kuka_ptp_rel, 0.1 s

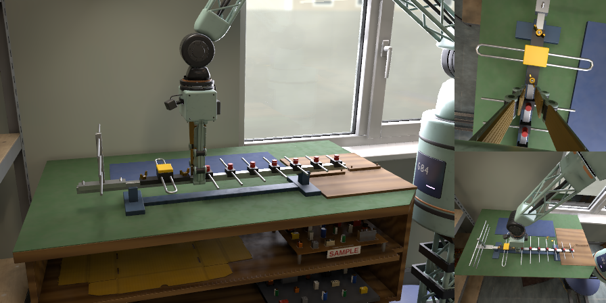R joints 4 48 99 0 33 -6, 839 -63 874, 1 0 -100, 2 -100 0, 27. Torso joints 157. Base. Camera 1041 1078 1293, -23 -93 -29, -97 24 0

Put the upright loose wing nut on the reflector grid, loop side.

PTP_REL {A1 -0.01, A2 -0.12, A3 0.01, A4 0.01, A5 0.10, A6 0.00}
GRIP(32.4)
